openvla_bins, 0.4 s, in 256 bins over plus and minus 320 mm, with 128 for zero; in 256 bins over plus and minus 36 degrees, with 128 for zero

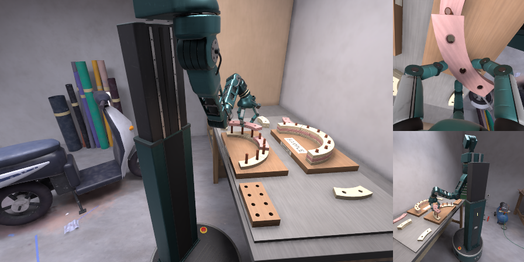R 276 -49 1079, 5 91 42, -100 2 8, 49, tips 0 -31 151, 32 19 152, -26 15 151. Base. Camera 573, -5 -90 -43

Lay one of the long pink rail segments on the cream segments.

126 125 133 128 122 126 59 128 127 128 130 128 129 126 130 129 128 128 128
